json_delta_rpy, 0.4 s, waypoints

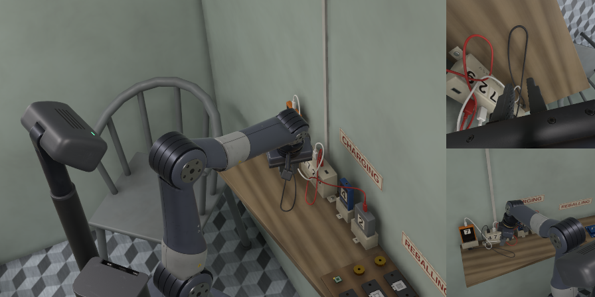R 456 -105 94, 25 19 -95, -58 81 0, 22. Base. Camera -796 -705 1475, 62 39 -68, 44 -89 -11

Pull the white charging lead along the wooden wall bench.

{"arm": {"position": {"x": -2.2, "y": -6.7, "z": -25.0}, "rotation": {"roll": 8.9, "pitch": -12.8, "yaw": -24.3}}, "base": {"forward": 0.7, "left": 0.3, "turn_left": 0.0}}
